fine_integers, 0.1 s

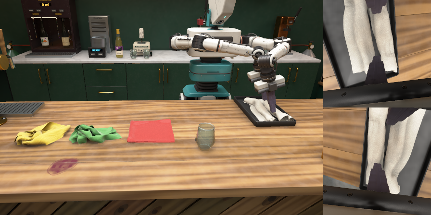R 453 216 985, 1 30 -95, 0 -95 -30, 0. L 583 202 973, 0 31 -95, 0 95 31, 0. Base. Camera 1650 -411 1463, -91 4 -40, 4 100 1
45323,21565,98547,-28317,60,-85,0,58271,20186,97256,48,31007,4922,0,0,0,0

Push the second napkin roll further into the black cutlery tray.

45343,21467,97547,-28311,57,-101,0,58271,20186,96056,44,31010,4924,0,1,1,1
